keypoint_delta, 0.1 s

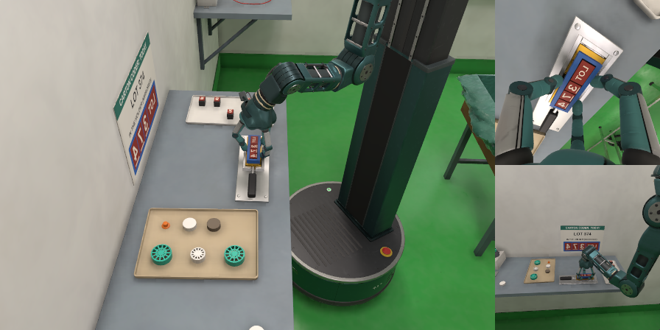R 29 816 919, 0 100 0, 100 0 -5, 48, tips 0 -35 152, 27 16 151, -27 16 151. Base. Camera 857, 0 70 72, 100 0 0

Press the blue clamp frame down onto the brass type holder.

R500499500515499500486499502t500506499i496498499m504498498 B500500500
